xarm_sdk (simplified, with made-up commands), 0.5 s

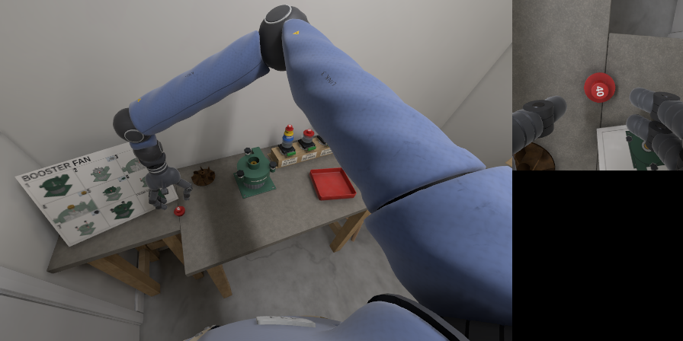R 628 240 896, 0 1 -100, -20 98 1, 63, tips 0 -44 177, 15 42 178, -15 42 178. Base. Camera 137 -14 1537, 68 -11 -73, -16 -99 0
arm.set_servo_cartesian([627.5, 239.6, 896.0, 179.6, -0.1, -168.3])
arm.set_gripper_position(353)
arm.move_thumb(0.0, -43.6, 176.8)
arm.move_index(15.2, 42.1, 178.5)
arm.move_middle(-15.2, 42.4, 178.1)
base.move(0.0, 0.0, 0.0)

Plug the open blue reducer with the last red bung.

arm.set_servo_cartesian([626.8, 241.3, 863.5, 179.4, 0.2, -168.3])
arm.set_gripper_position(354)
arm.move_thumb(0.0, -43.8, 176.8)
arm.move_index(15.2, 42.4, 178.5)
arm.move_middle(-15.2, 42.2, 178.7)
